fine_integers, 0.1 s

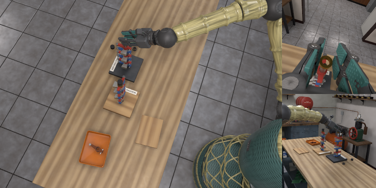R 969 -216 302, 86 -1 -50, -1 -100 0, 27. Camera 689 436 1364, 9 -36 -93, -94 -35 4
96910,-21645,30198,27190,-147,15641,2655

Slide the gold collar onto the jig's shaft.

96865,-21613,29509,27176,-149,15645,0
